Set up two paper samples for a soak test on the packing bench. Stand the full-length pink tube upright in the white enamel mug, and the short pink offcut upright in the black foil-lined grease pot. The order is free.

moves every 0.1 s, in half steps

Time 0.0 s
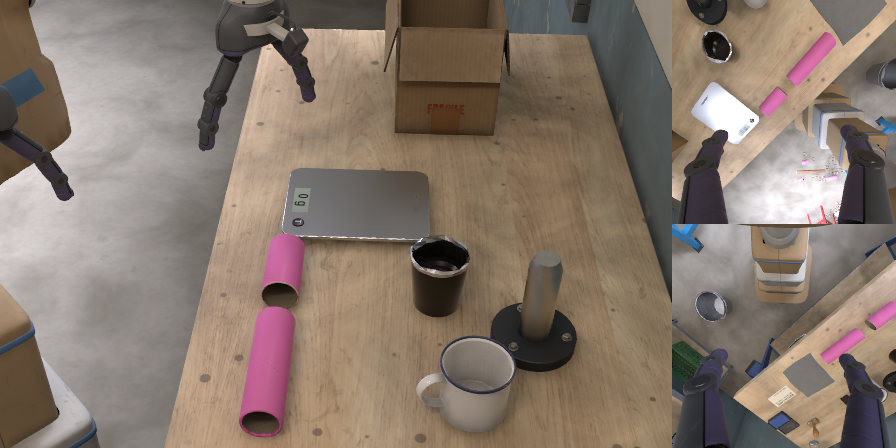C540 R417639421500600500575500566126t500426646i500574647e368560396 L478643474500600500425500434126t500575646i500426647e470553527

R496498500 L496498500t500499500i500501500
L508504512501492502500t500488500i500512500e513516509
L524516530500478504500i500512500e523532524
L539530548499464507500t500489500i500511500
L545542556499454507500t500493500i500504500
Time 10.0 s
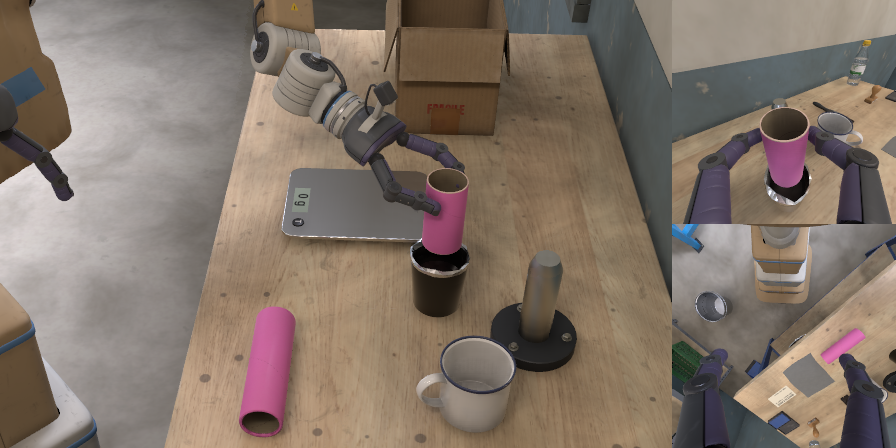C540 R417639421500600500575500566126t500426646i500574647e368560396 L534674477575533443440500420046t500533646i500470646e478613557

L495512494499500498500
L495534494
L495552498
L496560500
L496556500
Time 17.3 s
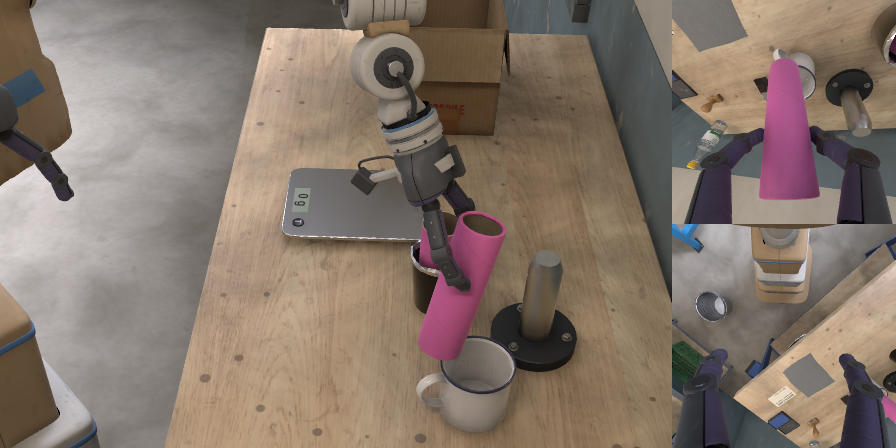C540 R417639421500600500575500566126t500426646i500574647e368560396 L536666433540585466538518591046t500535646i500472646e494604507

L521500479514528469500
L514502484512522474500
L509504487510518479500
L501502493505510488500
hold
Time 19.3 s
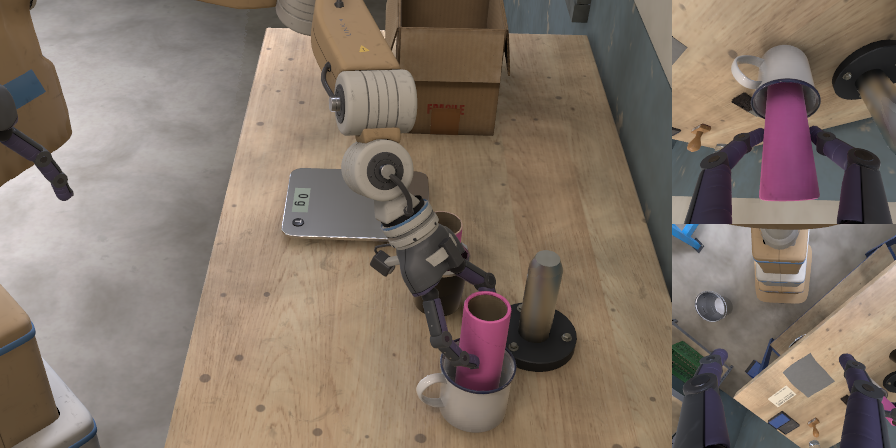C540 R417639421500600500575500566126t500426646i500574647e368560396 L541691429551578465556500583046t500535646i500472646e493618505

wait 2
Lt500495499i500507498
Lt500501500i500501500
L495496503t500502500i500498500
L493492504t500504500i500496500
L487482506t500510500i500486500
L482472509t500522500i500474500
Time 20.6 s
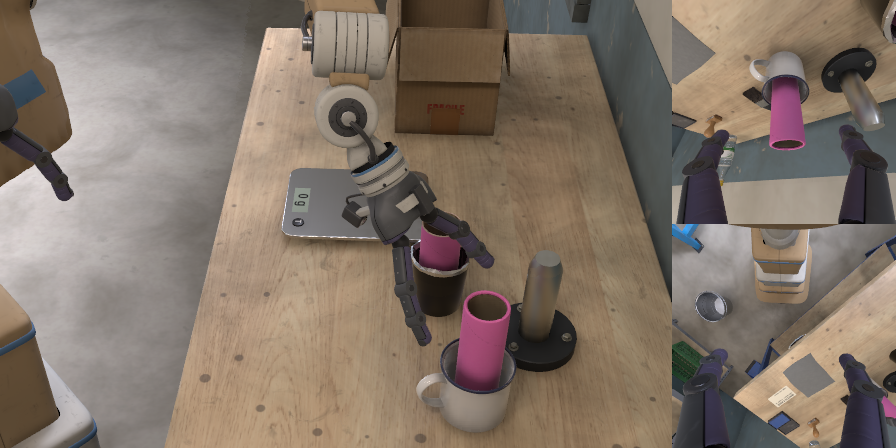C540 R417639421500600500575500566126t500426646i500574647e368560396 L531675435551578465556500583126t500574646i500426646e494612513

L459422525t500502500
L464428522
L468432520t500499500e501460506
L472440516e498454505
L478450513e497456504
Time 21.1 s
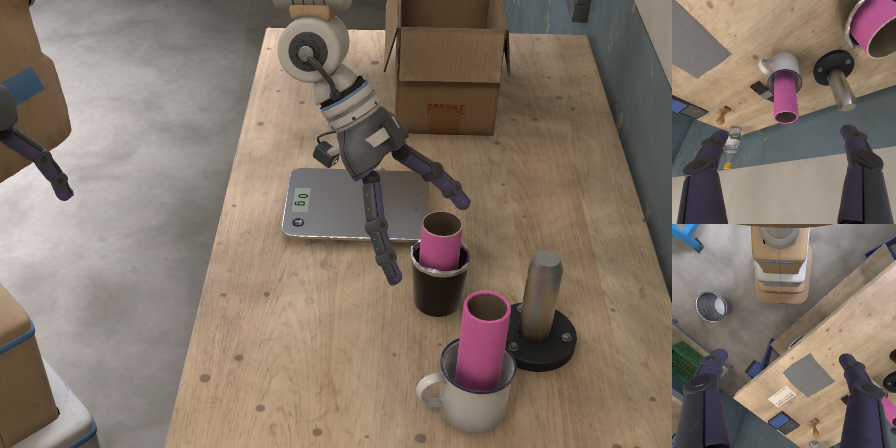C540 R417639421500600500575500566126t500426646i500574647e368560396 L524658440551578465556500583126t500575646i500426646e494602517

L484468508
hold
hold
hold
hold
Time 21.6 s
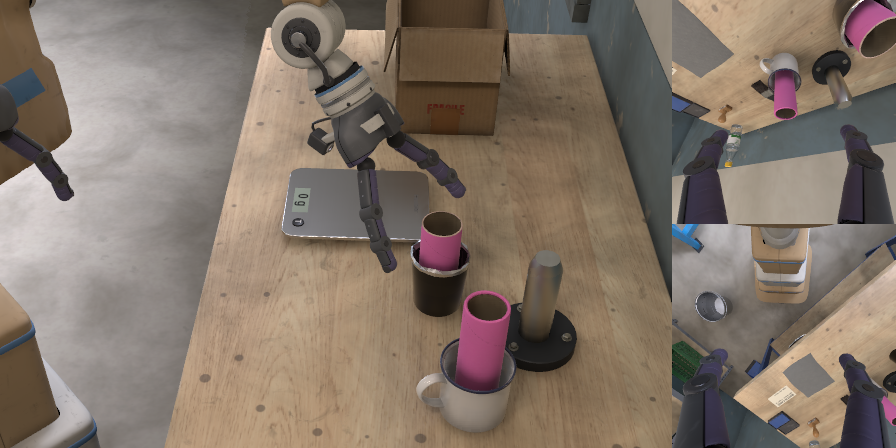C540 R417639421500600500575500566126t500426646i500574647e368560396 L523656441551579465556500583126t500575646i500426646e494599517

hold
hold
hold
hold
hold
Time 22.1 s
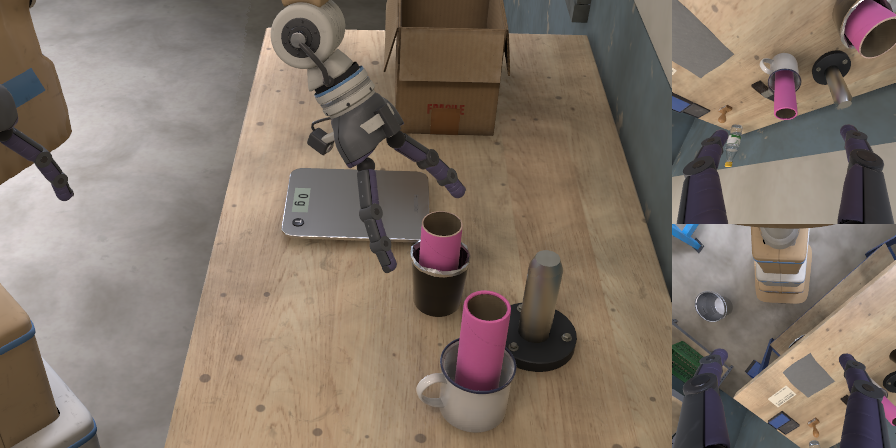C540 R417639421500600500575500566126t500426646i500574647e368560396 L523656441551579465556500583126t500575646i500426646e494599517

done
